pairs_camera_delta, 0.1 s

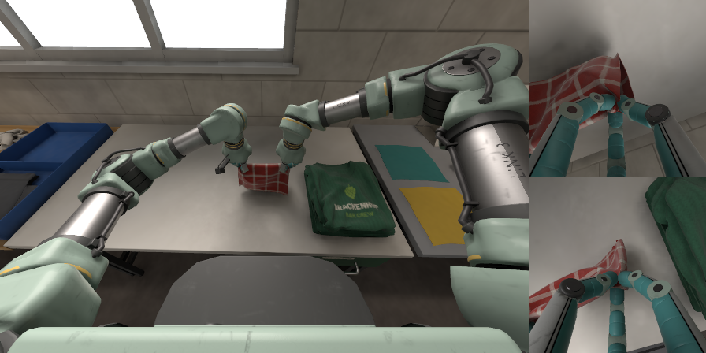R 84 -42 660, 0 39 92, 50 79 -34, 2, tips 0 -9 147, 7 5 148, -10 5 146. L -89 -43 661, 0 39 92, -100 0 0, 2, tips 0 5 147, 9 -6 146, -8 -7 147. Base. Head 0 49. Camera 1461, 0 -66 -75

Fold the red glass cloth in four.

R: position x=-1 y=+23 z=+19 rotation rx=+0.1 ry=+0.0 rz=-0.1 grip=+19 thumb thumb_x=+0 thumb_y=+22 thumb_z=-14 index index_x=-27 index_y=-17 index_z=-24 middle middle_x=+27 middle_y=-14 middle_z=-20 | L: position x=-1 y=+22 z=+19 rotation rx=+0.1 ry=+0.0 rz=+0.0 grip=+21 thumb thumb_x=+0 thumb_y=-24 thumb_z=-15 index index_x=-26 index_y=+16 index_z=-20 middle middle_x=+26 middle_y=+18 middle_z=-21 | base forward=+0 left=+0 turn_left=+0.0
